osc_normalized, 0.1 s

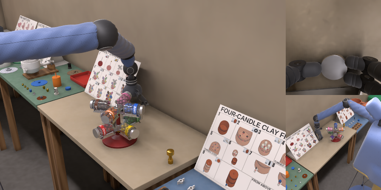R 904 -105 8, 1 0 -100, -99 12 -1, 36, tips 0 -30 159, 15 28 160, -15 28 161. Base. Camera -6 -1582 899, 50 76 -41, 82 -57 -5

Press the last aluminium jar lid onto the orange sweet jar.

[0.001, 0.000, 0.013, 0.000, 0.000, 0.000, 0.73, 0.000, 0.000, 0.000, 0.000, 0.000, 0.000, 0.000, 0.000, 0.000, 0.000, 0.000, 0.000]
